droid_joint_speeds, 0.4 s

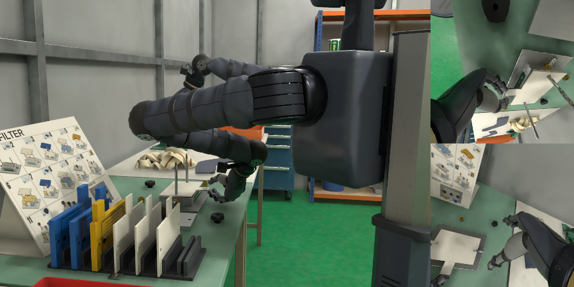R joints 92 -1 -77 48 80 -73 21, 659 86 221, -20 2 -98, 85 51 -16, 96, tips 15 -12 123, 21 106 124, 4 106 125, -13 107 122, -28 104 102. L joints 79 24 -114 124 22 -87 -61, 487 69 53, 99 5 -16, 15 10 98, 13, tips 15 -33 124, 24 -62 125, 6 -61 125, -10 -40 66, -22 -39 59. Torso joints 654. Base. Camera -500 791 398, 79 -59 -17, -59 -80 1

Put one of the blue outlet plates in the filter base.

[0.00, 0.00, 0.00, 0.00, 0.00, 0.00, 0.00, 0.00, 0.000, 0.000, 0.000, 0.000, 0.000, 0.000, 0.000, 0.000, 0.000, 0.000, 0.000, 0.000, 0.000, 0.000, 0.000, 0.26, 0.57, 0.56, 0.26, 1.13, 0.46, -0.27, 0.86, 0.000, 0.000, 0.000, 0.000, 0.000, 0.000, 0.000, 0.000, 0.000, 0.000, 0.000, 0.000, 0.000, 0.000, 0.000, 0.000, 0.000, 0.000, 0.000]
